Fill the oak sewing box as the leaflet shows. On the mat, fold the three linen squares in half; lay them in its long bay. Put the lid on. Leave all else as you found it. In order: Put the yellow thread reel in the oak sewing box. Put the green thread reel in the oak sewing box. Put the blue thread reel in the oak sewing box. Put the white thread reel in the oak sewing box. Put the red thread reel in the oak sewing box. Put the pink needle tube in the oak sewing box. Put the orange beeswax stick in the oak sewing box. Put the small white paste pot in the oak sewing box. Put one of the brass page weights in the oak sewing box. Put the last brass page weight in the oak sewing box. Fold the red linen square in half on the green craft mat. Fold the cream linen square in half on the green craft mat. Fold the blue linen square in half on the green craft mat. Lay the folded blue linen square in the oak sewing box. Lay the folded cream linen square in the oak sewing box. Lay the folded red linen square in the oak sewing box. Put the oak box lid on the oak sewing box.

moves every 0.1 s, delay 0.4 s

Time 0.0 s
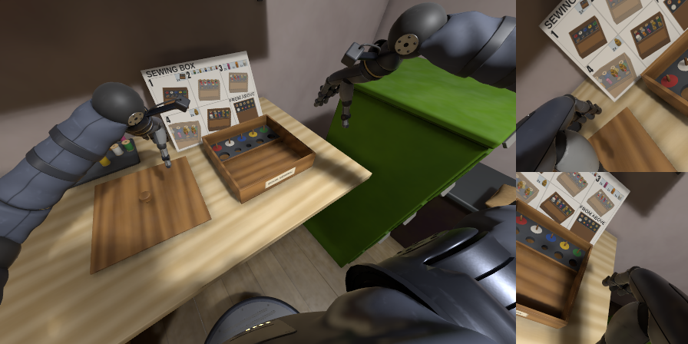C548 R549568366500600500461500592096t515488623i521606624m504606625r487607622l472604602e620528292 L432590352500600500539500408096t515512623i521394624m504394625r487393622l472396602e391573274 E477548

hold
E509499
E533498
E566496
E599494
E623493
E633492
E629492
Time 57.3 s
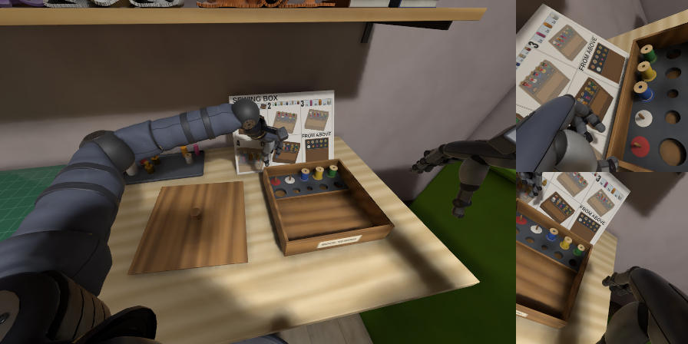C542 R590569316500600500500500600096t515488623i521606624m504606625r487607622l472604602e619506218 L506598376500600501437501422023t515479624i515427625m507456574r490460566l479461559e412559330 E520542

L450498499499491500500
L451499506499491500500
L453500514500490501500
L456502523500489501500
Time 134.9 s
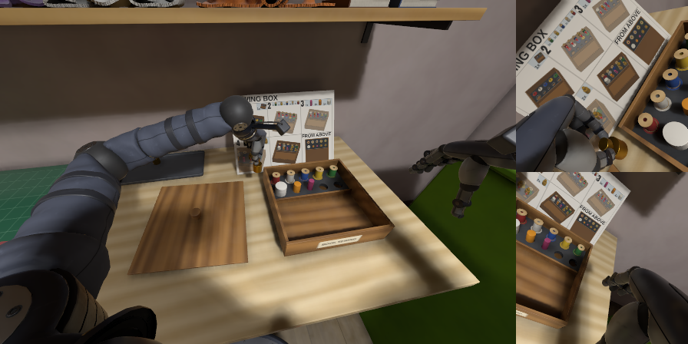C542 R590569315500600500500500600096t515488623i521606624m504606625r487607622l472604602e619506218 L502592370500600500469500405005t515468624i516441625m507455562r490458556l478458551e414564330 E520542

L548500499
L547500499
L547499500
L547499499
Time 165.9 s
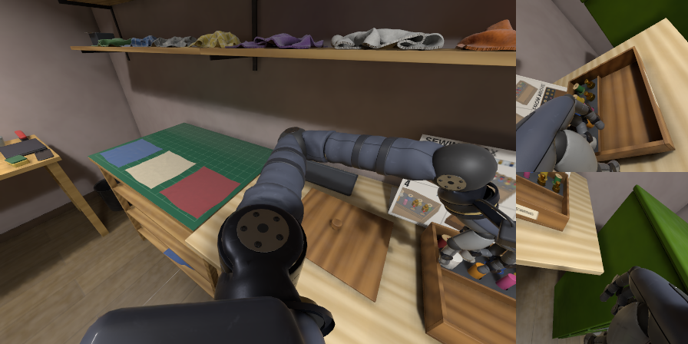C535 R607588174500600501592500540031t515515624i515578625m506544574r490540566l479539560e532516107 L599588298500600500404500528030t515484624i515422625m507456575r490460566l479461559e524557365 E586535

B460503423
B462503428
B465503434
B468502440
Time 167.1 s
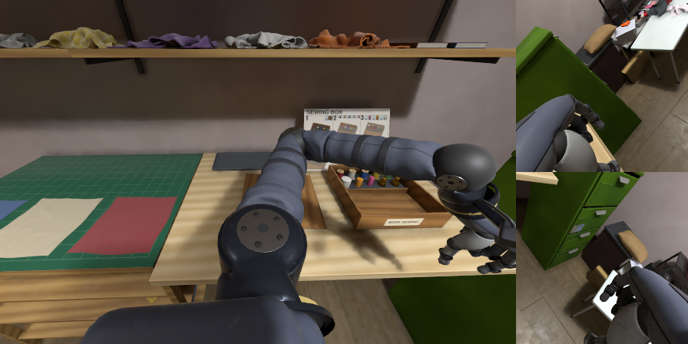C535 R607587174500600501592500540031t515515624i515578625m506544574r490540566l479539560e532516107 L600588298500600500404500528030t515484624i515422625m507456575r490460566l479461559e525557365 E586535

R500500501 B487501499
L498499500 B480501501
B474501502
B467500504
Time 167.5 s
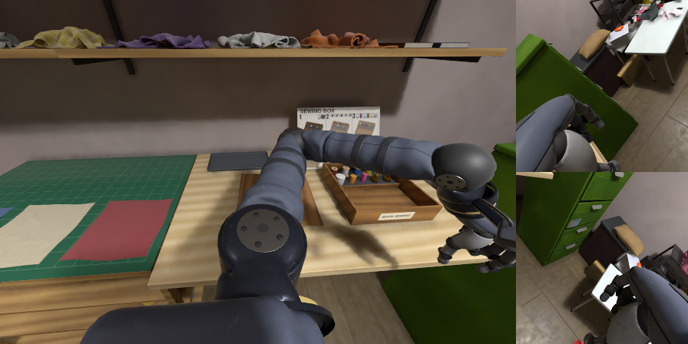C535 R607588174500600501592500540031t515515624i515578625m506544574r490540566l479539560e532516107 L599588299500600500404500528030t515484624i515422625m507456575r490460566l479461559e524557365 E586535

B461500505
B455500504
B449500503
B444500504
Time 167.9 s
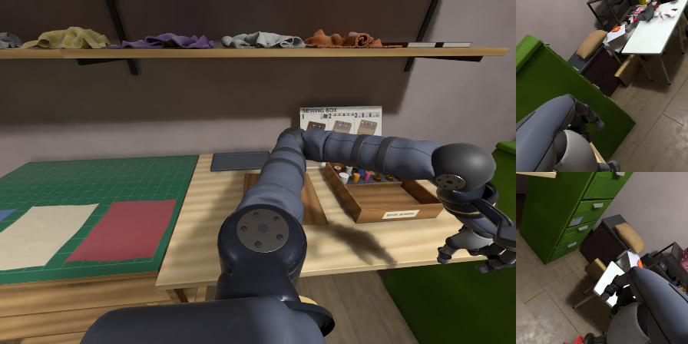C535 R607588174500600500592500540031t515515624i515578625m506544574r490540566l479539560e532516108 L599588299500600500404500528030t515484624i515422625m507456575r490460566l479461559e524557365 E586535

B440500504
B437500503
B433499503
B431499503
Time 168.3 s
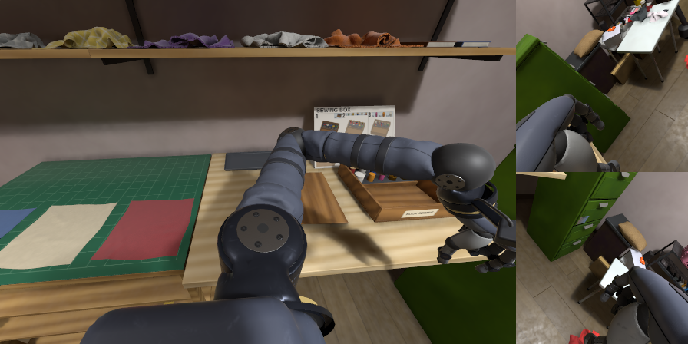C535 R607588174500600500592500540031t515515624i515578625m506544574r490540566l479539560e529516107 L599588299500600500404500528030t515484624i515422625m507456575r490460566l479461559e521557365 E586535

B429499502
B427499500
B426499500
B426499500
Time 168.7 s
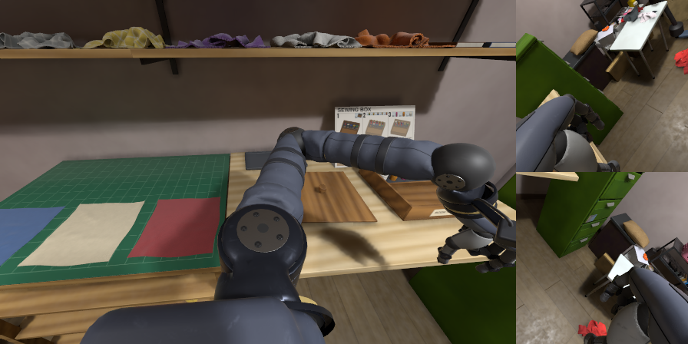C535 R607588174500600500592500540031t515515624i515578625m506544574r490540566l479539560e532516108 L599588299500600500404500528030t515484624i515422625m507456575r490460566l479461559e524557365 E586535

B427499499
B429500498
B431500498
B433500499
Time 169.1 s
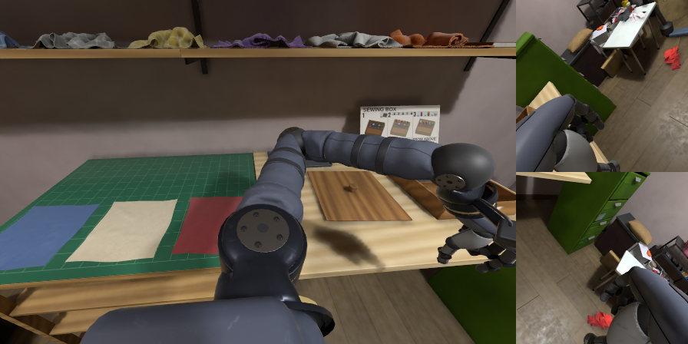C535 R607588174500600500592500540031t515515624i515578625m506544574r490540566l479539560e529516107 L599588299500600500404500528030t515484624i515422625m507456575r490460566l479461559e520557365 E586535

B436500500
B440500499
B444500500
B449500500
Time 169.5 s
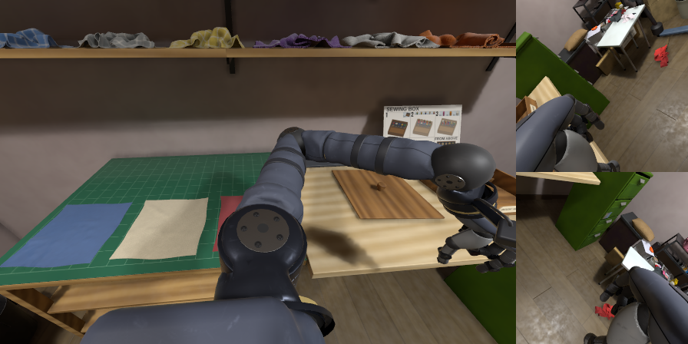C535 R607588174500600500592500540031t515515624i515578625m506544574r490540566l479539560e533516108 L599588299500600500404500528030t515484624i515422625m507456575r490460566l479461559e524557365 E586535

B455500500
B461500500
B467500500
B473500500
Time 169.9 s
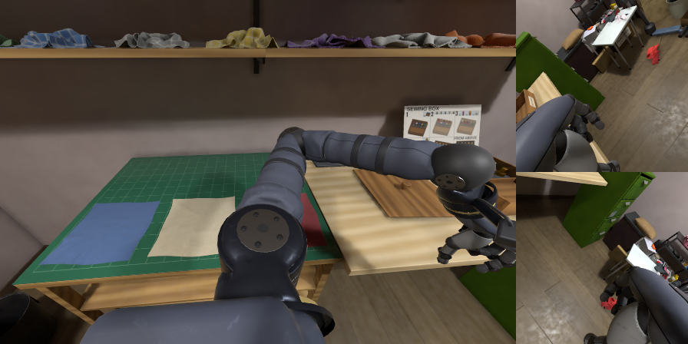C535 R607587174500600500592500540031t515515624i515578625m506544574r490540566l479539560e533516107 L599588299500600500404500528030t515484624i515422625m507456575r490460566l479461559e524557365 E586535

B479500500
B486500500
hold
B499500502
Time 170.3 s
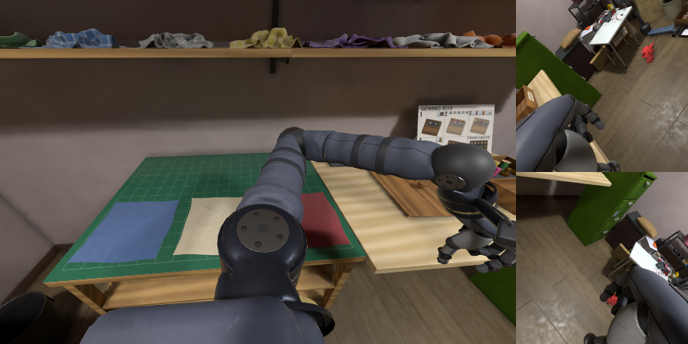C535 R607587174500600500592500540031t515515624i515578625m506544574r490540566l479539560e533516108 L599587299500600500404500528030t515484624i515422625m507456575r490460566l479461559e524557365 E586535

B500500508
B500500518
B500500528
L498500501 B500500536
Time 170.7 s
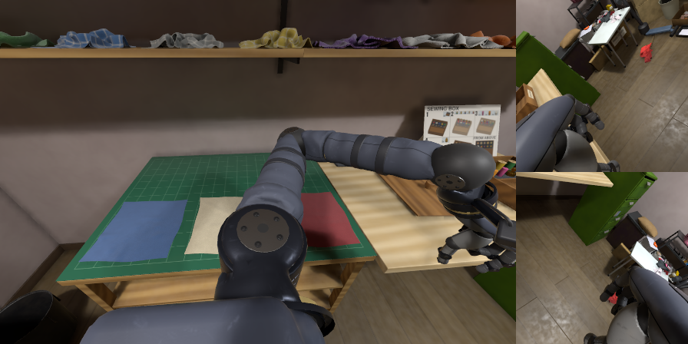C535 R607587174500600500592500540031t515515624i515578625m506544574r490540566l479539560e533516108 L600587299501600500404501528030t515484624i515422625m507456575r490460566l479461559e525557365 E586535

R501500502 B500500544
L500500501 B500500552
B500500559
B500500564
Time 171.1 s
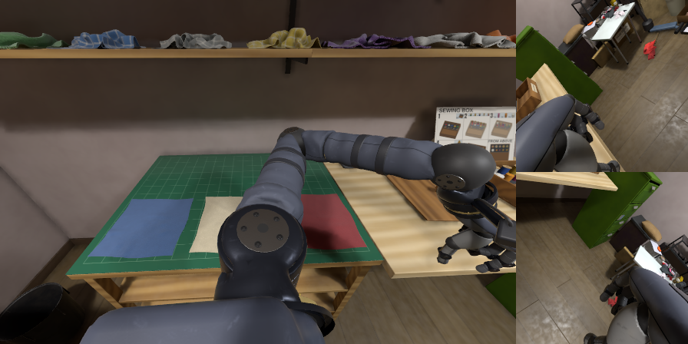C535 R607588174500600501592500540031t515515624i515578625m506544574r490540566l479539560e533516108 L599588299500600500404500528030t515484624i515422625m507456575r490460566l479461559e524557365 E586535

L499500501 B500500570
B500500575
B500500578
B500500580
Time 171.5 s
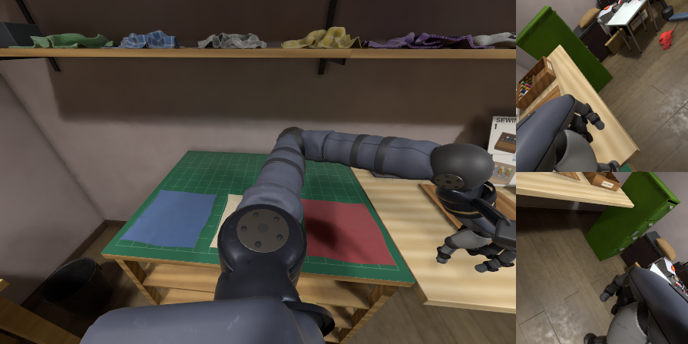C535 R608588174500600500592500540031t515515624i515578625m506544574r490540566l479539560e536515109 L599588299500600500404500528030t515484624i515422625m507456575r490460566l479461559e520557366 E586535

B500500582
B500500584
R500500501 B500500584
B500500582
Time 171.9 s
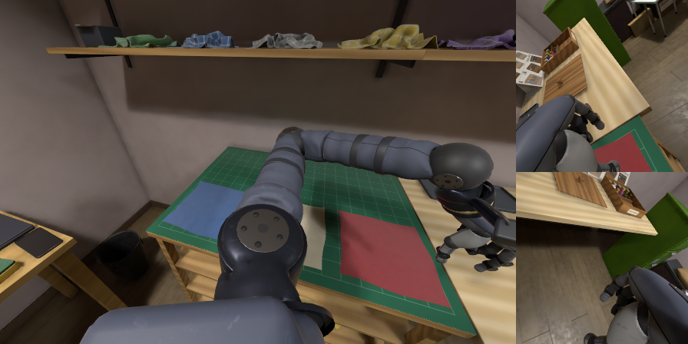C535 R608588174500600500592500540031t515515624i515578625m506544574r490540566l479539560e536515109 L599588299500600500404500528030t515484624i515422625m507456575r490460566l479461559e519557367 E586535

B500500580
B500500577
B500500572
B500500567
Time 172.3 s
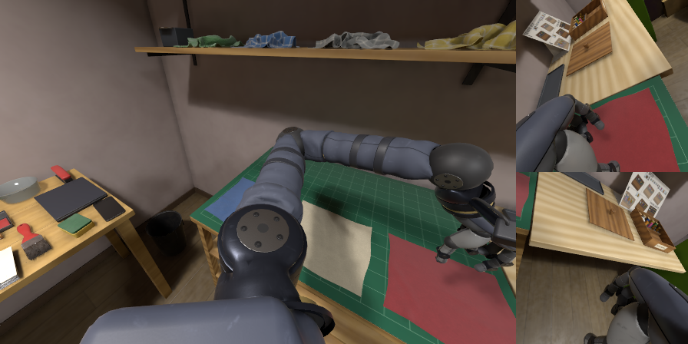C535 R608588175500600500592500540031t515515624i515578625m506544574r490540566l479539560e533515108 L599588299500600500404500528030t515484624i515422625m507456575r490460566l479461559e523557365 E586535

R499500499 B500500562
B500500556
B499500548
R500500499 B499500540
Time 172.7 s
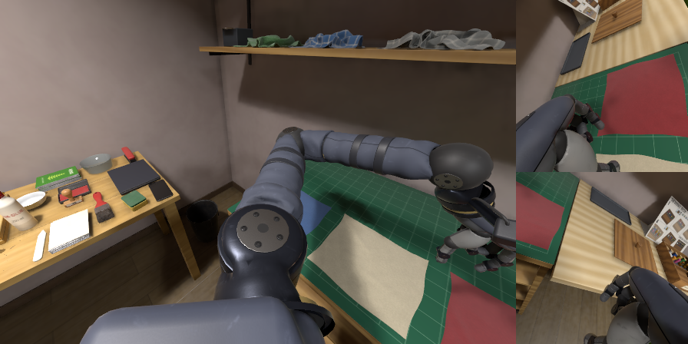C535 R608588175500600500592500540031t515515624i515578625m506544574r490540566l479539560e533515108 L599588299500600500404500528030t515484624i515422625m507456575r490460566l479461559e523557365 E586535

L500499499 B500500532
B500500523
R500500499 L501500499 B500500514
R499500498 L501500499 B500500506
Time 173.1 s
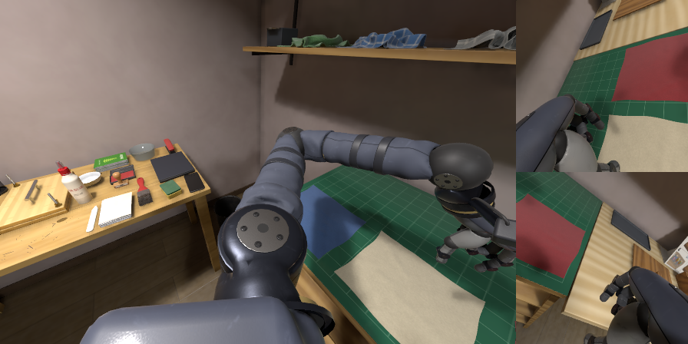C535 R607588174500600500592500540031t515515624i515578625m506544574r490540566l479539560e533515108 L599588299500600500404500528030t515484624i515422625m507456575r490460566l479461559e523557365 E586535

hold
L500500499
hold
hold
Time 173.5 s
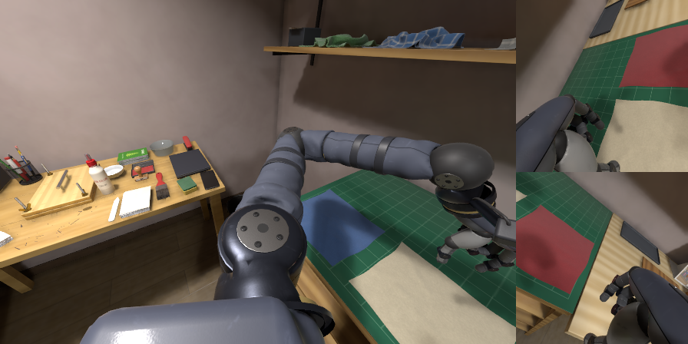C535 R607588174500600500592500540031t515515624i515578625m506544574r490540566l479539560e533516108 L599588299500600500404500528030t515484624i515422625m507456575r490460566l479461559e523557365 E586535

hold
E494501
E475503
E447506
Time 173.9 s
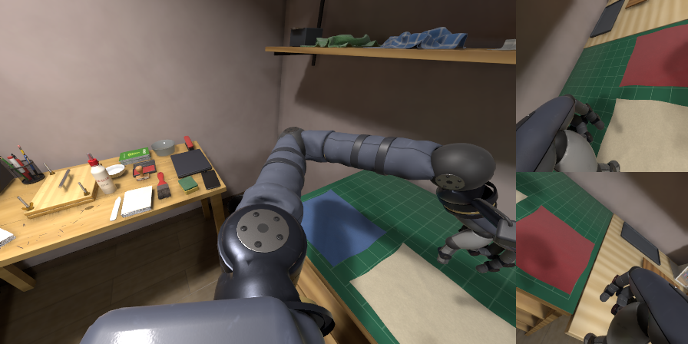C535 R607588174500600500592500540031t515515624i515578625m506544574r490540566l479539560e532516107 L599588299500600500404500528030t515484624i515422625m507456575r490460566l479461559e524557365 E586535

E415510
E386513
E363516
E347518
E340519
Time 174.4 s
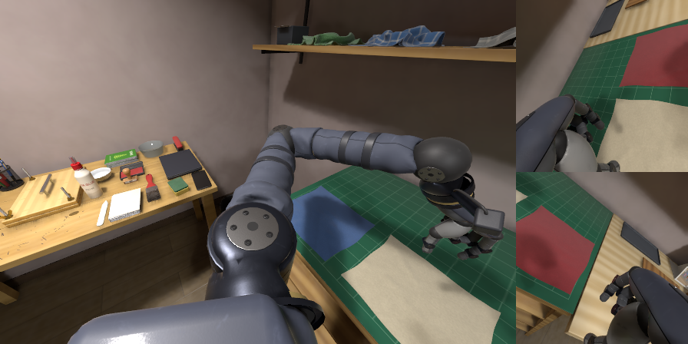C536 R612587184500600500588500548031t515515624i515578625m506544574r490540566l479539560e543516111 L593587307500600500402500520030t515484624i515422625m507456575r490460566l479461559e512557367 E581536

E342519
E354517
E374515
E402511
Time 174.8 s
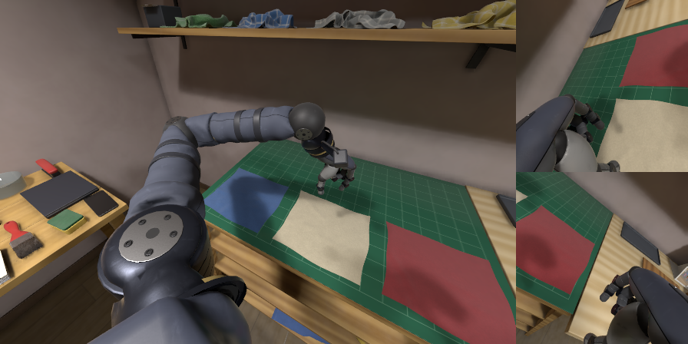C539 R619586249500600500551500586031t515515624i515578625m506544574r490540566l479539560e598514151 L540586345500600500406500466030t515484624i515422625m507456575r490460566l479461559e440556355 E550539

E435508
hold
hold
hold
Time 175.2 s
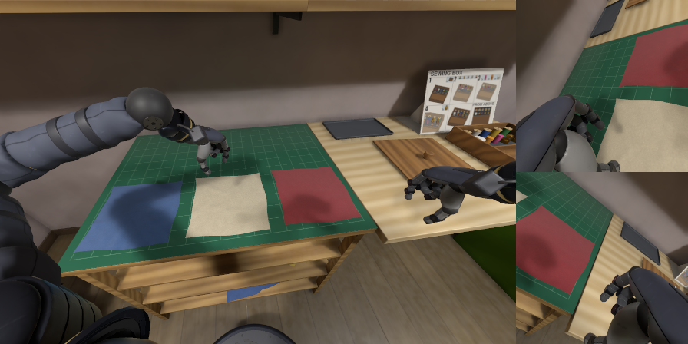C544 R584585319500600500488500599031t515515624i515578625m506544574r490540566l479539560e625513228 L462585348500600500445500416030t515484624i515422625m507456575r490460566l479461559e376554295 E513543

hold
hold
hold
hold
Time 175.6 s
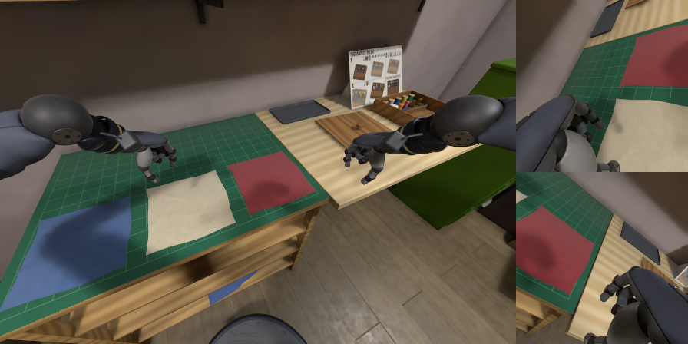C545 R562584336500600500467500594031t515515624i515578625m506544574r490540566l479539560e623512256 L437584337500600500465500406030t515484624i515422625m507456575r490460566l479461559e365554267 E500545

R497503505500499501500 L505502503500498499500
R494506511 L511506506500495498500
R491509518499498502500 L518510509500493498500
R488511523498498503500 L523512512500491497500
R485514528498497504500 L528514514500488496500
R482515531499497504500 L531516516500486496500
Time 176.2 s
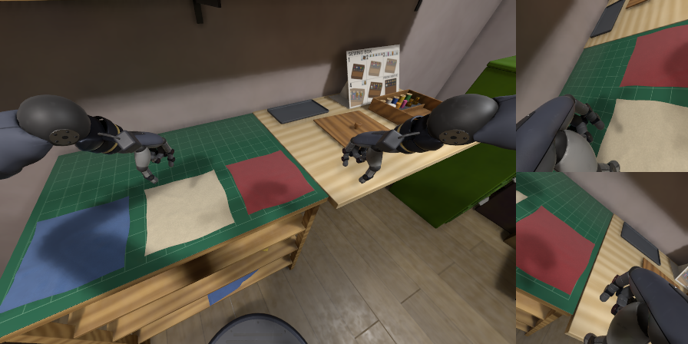C545 R561585337499600500466500594031t515515624i515578625m506544574r490540566l479539560e623512258 L437584337501600500467501406030t515484624i515422625m507456575r490460566l479461559e365554267 E500545

R481516533499497505500 L534517517500486495500
R481517534499497505500 L535517518500485495500
R481518534498497505500 L535517517500485495500e530508535
R481517535498496504500 L535517517500485495500
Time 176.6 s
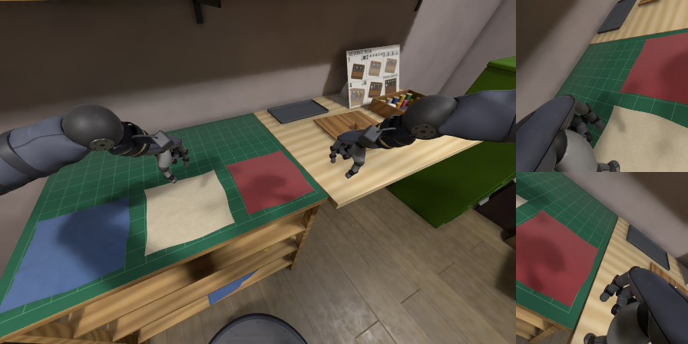C545 R556589346496600497463501593031t515515624i515578625m506544574r490540566l479539560e617512269 L447589342505600500480501402030t515484624i515422625m507456575r490460566l479461559e370556277 E500545

R482517535499496504500 L534517517501485496500
R482517534499497505500 L534518517501486496500
R482517532499497505500e482526527 L533518516500486495500
R484517529499497504500e474513525 L531518515500486495500
